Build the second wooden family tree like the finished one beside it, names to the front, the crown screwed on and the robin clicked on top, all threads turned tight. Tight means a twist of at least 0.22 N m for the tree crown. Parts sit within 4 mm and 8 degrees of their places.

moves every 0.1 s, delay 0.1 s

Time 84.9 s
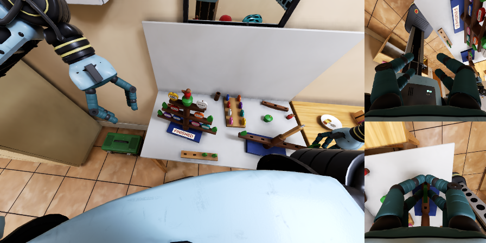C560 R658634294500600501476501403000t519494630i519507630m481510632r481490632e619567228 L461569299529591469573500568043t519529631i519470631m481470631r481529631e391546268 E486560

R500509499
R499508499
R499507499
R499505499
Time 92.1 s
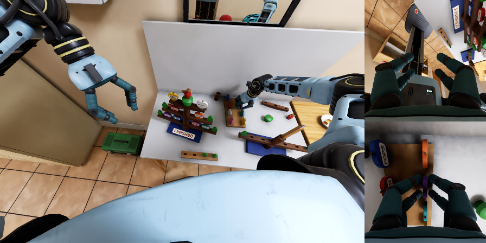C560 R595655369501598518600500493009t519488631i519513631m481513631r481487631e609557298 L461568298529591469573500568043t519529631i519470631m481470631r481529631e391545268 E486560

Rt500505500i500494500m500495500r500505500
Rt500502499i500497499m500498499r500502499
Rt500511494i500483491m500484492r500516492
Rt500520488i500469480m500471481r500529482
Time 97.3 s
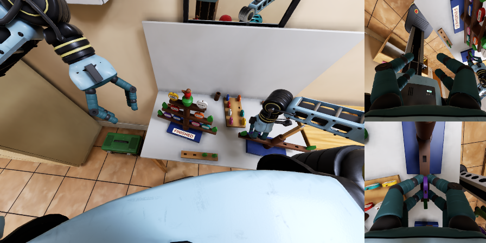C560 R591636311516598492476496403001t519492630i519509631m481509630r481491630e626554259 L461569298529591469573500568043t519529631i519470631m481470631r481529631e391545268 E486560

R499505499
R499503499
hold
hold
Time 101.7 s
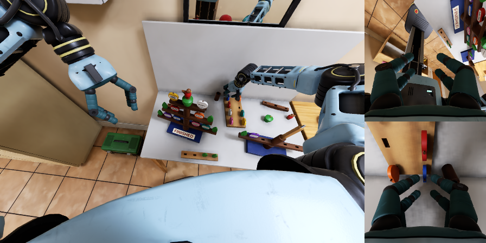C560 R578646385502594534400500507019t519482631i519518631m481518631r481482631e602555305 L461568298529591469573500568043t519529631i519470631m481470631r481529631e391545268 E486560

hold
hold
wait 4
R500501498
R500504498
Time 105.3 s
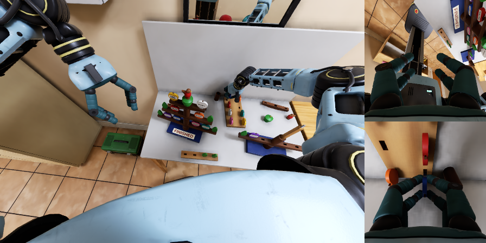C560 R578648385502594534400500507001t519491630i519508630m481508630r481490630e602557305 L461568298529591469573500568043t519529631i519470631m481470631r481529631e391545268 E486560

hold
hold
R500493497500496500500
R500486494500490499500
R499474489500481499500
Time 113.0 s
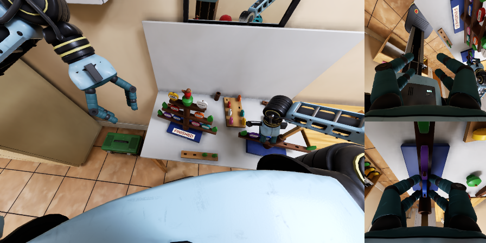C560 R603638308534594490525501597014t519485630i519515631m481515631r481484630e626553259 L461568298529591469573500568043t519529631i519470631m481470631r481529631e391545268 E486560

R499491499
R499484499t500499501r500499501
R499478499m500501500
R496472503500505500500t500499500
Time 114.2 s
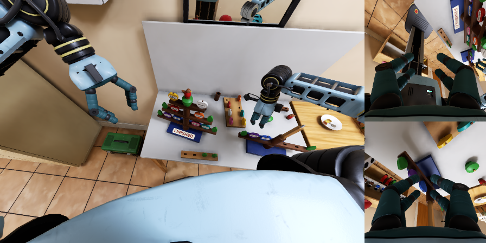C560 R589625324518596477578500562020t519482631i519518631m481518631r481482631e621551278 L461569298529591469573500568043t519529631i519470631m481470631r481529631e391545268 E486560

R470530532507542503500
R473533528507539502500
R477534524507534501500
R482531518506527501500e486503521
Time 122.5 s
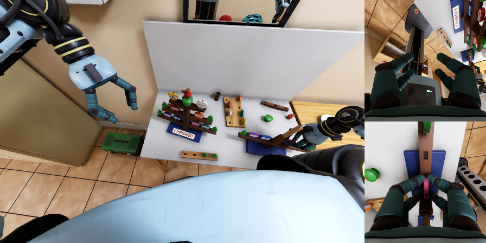C560 R629637301483598502476497403001t519493630i519510630m481510630r481492630e623555230 L461569299529591469573500568043t519529631i519470631m481470631r481529631e391545268 E486560

R499502499t500521488
hold
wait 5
R499501499
R499502499
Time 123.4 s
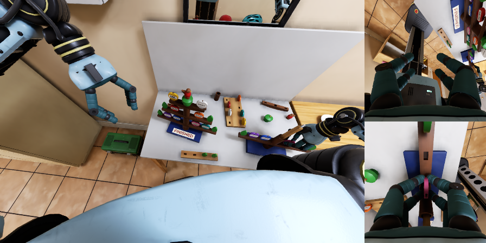C560 R629638301483599502476498403001t519493630i519510630m481510630r481492630e623556230 L461569299529591469573500568043t519529631i519470631m481470631r481529631e391545268 E486560

R500502499
R500502499t500516492i500471482m500471482r500527483
Rt500506497i500489495m500489495r500510495
R499500499t500499500i500501500m500501500r500499500
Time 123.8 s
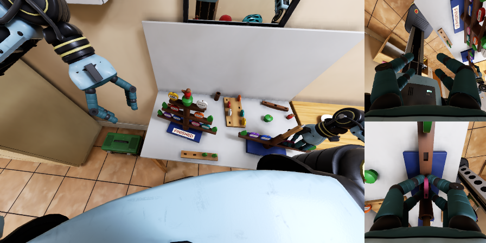C560 R629639301483599502476498403001t519493630i519510630m481510630r481492630e623556231 L461569299529591469573500568043t519529631i519470631m481470631r481529631e391545268 E486560

Rt500497500i500503500m500503500r500497500
Rt500496500i500505500m500505500r500496500
Rt500492500i500507500m500507500r500492500
Ri500505500
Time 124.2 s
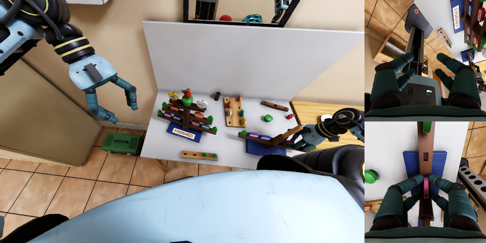C560 R629639301483599502476498403008t519489630i519513630m481513630r481489631e623556231 L461569299529591469573500568043t519529631i519470631m481470631r481529631e391545268 E486560

Rt500496501i500502501m500502501
hold
R499495499
R499490499
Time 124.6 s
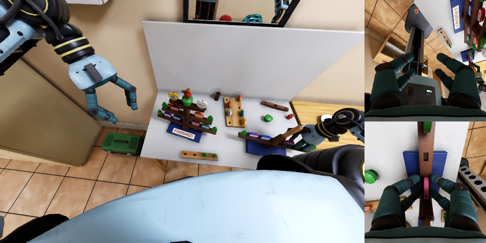C560 R629639301483599502476498403019t519483631i519518631m481517631r481482631e623556231 L461568299529591469573500568043t519529631i519470631m481470631r481529631e391545268 E486560

R499481499
R500475499
R501470503500497499500e499499497
R501471509500491499500t500499500m500501500e502500506
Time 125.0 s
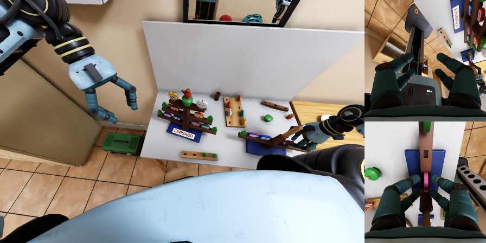C560 R629633301483599502476498403018t519483631i519518631m481517631r481482631e622554229 L461569299529591469573500568043t519529631i519470631m481470631r481529631e391545268 E486560

R501479519500483498500
R500489529500475497500
R494501539501467496500
R486510545501460496500
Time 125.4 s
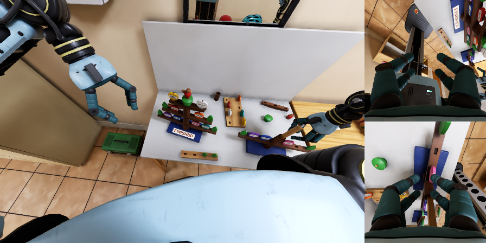C560 R630625308485599499494498400019t519482631i519518631m481518631r481482631e624554235 L461569299529591469573500568043t519529631i519470631m481470631r481529631e391545269 E486560

R476516548501457496500
R468518549502456496500
R462519548503456496500
R459519547504456496500
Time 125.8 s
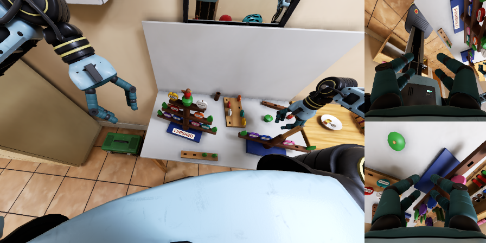C560 R621632327493599493551498414019t519482631i519518631m481518631r481482631e626552260 L461569299529591469573500568043t519529631i519470631m481470631r481529631e391545268 E486560

R456518545504456497500
R455517543505456498500
R456517539505459499500
R459517534505462500500e482501542
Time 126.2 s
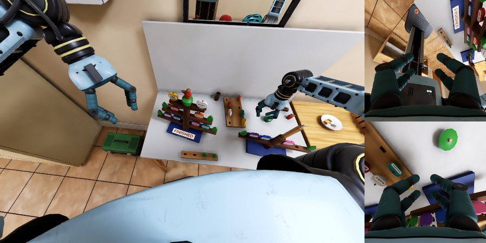C560 R608638342499600495585498448019t519482631i519518631m481518631r481482631e623552275 L461569298529591469573500568043t519529631i519470631m481470631r481529631e391545268 E486560

R466516527504469500500
R475514520504477500500
R486512511503487500500
R493509504502494501500
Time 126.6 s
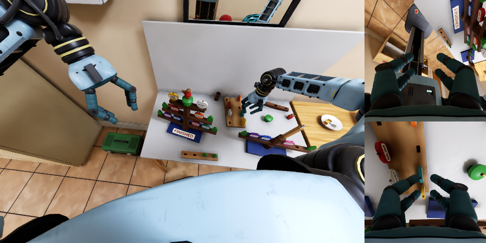C560 R595645353501600499599499489019t519482631i519518631m481518631r481482631e616553290 L461568298529591469573500568043t519529631i519470631m481470631r481529631e391545268 E486560

R498504500501498501500
R499501499
hold
hold
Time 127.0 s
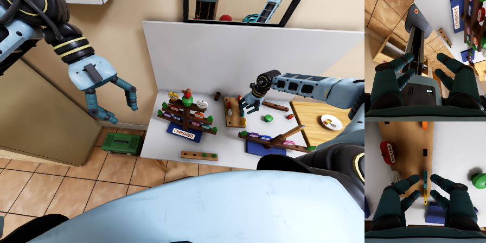C560 R594646354500600500600500492019t519482631i519518631m481518631r481482631e615554290 L461568298529591469573500568043t519529631i519470631m481470631r481529631e391545268 E486560

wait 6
R499501499
R499504499
R500509498
R500513498
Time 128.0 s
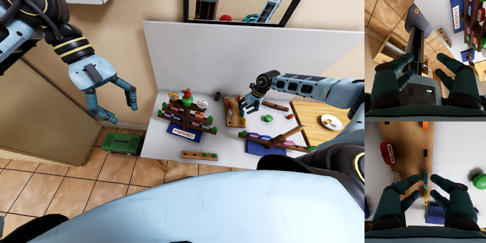C560 R594648354500600500600500492019t519482631i519518631m481518631r481482631e615554291 L461568298529591469573500568043t519529631i519470631m481470631r481529631e391545268 E486560

R500516498
R499516499
R500513499
R500508499
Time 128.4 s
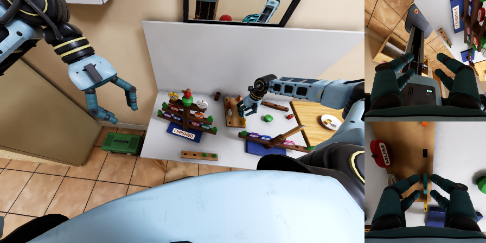C560 R594653354500600500600500492019t519482631i519518631m481518631r481482631e613555293 L461568298529591469573500568043t519529631i519470631m481470631r481529631e391545268 E486560

R500504499
R499501499
hold
Rt500505500i500494500m500494500r500504501
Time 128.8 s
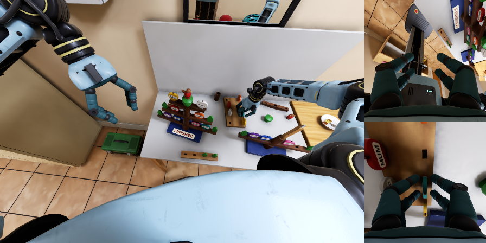C560 R594655354500600500600500492019t519482631i519518631m481518631r481482631e612556294 L461568298529591469573500568043t519529631i519470631m481470631r481529631e391545268 E486560

hold
Rt500505500i500494500m500494500r500505500
Rt500505500i500494500m500494500r500506500
Rt500505500i500494500m500494500r500506500
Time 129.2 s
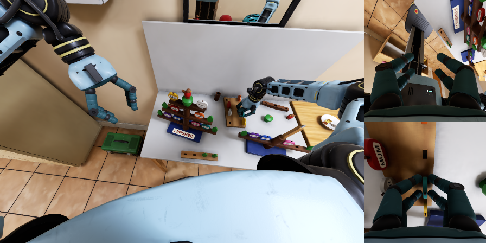C560 R594655354500600500600500492008t519487631i519512631m481512631r481486631e612556293 L461568298529591469573500568043t519529631i519470631m481470631r481529631e391545268 E486560

Rt500506500i500494500m500494500r500506500
Rt500505498i500491496m500492497r500508497
Rt500515492i500476486m500478487r500522487
Rt500523485i500464474m500466475r500534476
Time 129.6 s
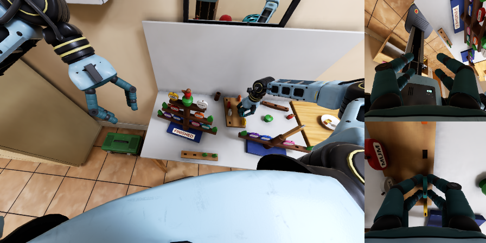C560 R594655354500600500600500492003t519490632i519509632m481509632r481489632e613556294 L461568298529591469573500568043t519529631i519470631m481470631r481529631e391545268 E486560

Rt500526484i500462471m500463472r500537473
R499498498t500525485i500463472m500464473r500536474
R499495498
R499491499t500524485
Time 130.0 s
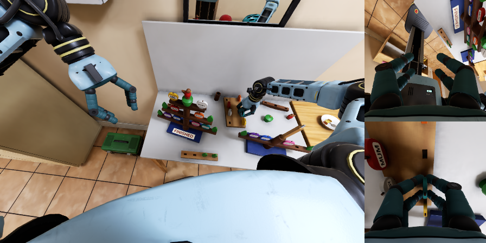C560 R594655354500600500600500492001t519491630i519508631m481508631r481491631e612556293 L461568298529591469573500568043t519529631i519470631m481470631r481529631e391545268 E486560

R499486499
R499482499
R499482499
R500486499
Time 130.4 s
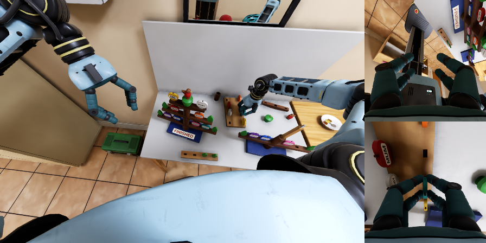C560 R594650354500600500600500492001t519491630i519508631m481508631r481491631e614555292 L461568298529591469573500568043t519529631i519470631m481470631r481529631e391545268 E486560

R500492499
hold
hold
hold
R503495496500504500500
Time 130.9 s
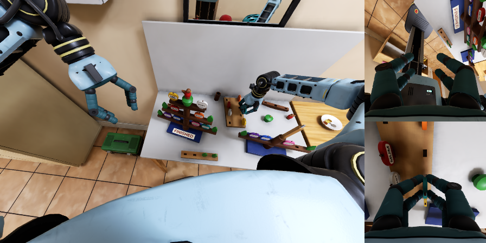C560 R594648354500600500600500492001t519491630i519508631m481508631r481491631e615554291 L461568298529591469573500568043t519529631i519470631m481470631r481529631e391545268 E486560

R508491493500508500500
R517486487500515500500
R525483480500522500500
R534480472501529501500
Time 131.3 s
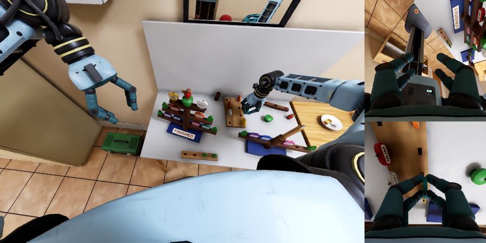C560 R597645352500600500598500483001t519491630i519508631m481508631r481491631e617553287 L461568298529591469573500568043t519529631i519470631m481470631r481529631e391545268 E486560

R539479466501534501500
R542479460501537500500
R541480457501539500500
R540482455500540500500e509503445
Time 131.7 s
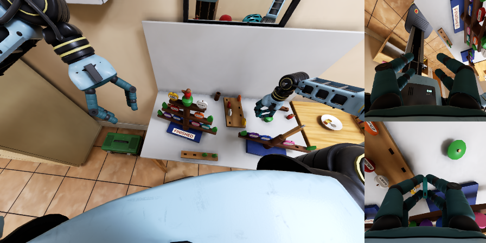C560 R611638341499600502584502445001t519491630i519508631m481508631r481491631e624552271 L461568298529591469573500568043t519529631i519470631m481470631r481529631e391545268 E486560

R539483453499541500500
R538484452499542500500
R537484451499542500500
R536484450499542500500e494502451
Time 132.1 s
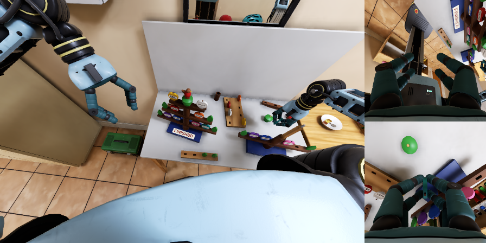C560 R627631323500600503540502408001t519491630i519508631m481508631r481491631e626553246 L461568298529591469573500568043t519529631i519470631m481470631r481529631e391545268 E486560

R534486450499540500500
R528492453499535500500
R522499458499529500500
R514506467499521501500e493500479
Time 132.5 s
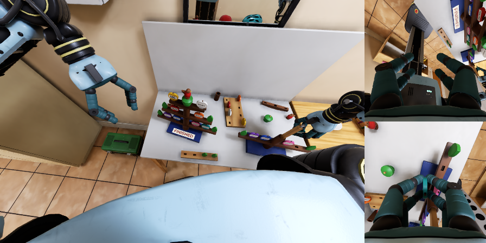C560 R639627306501600502492502400001t519491630i519508631m481508631r481491631e623553231 L461569299529591469573500568043t519529631i519470631m481470631r481529631e391545268 E486560

R507510476499514501500e495502487
R502510486499508501500e497504493
R500507493
R499504497
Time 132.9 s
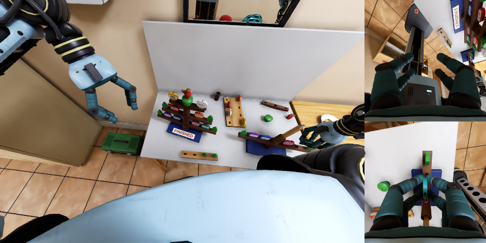C560 R642631298500600501475501403001t519491630i519508631m481508631r481491631e621554227 L461569299529591469573500568043t519529631i519470631m481470631r481529631e391545268 E486560

Rt500523486i500463471m500464472
R499500499
hold
hold
hold
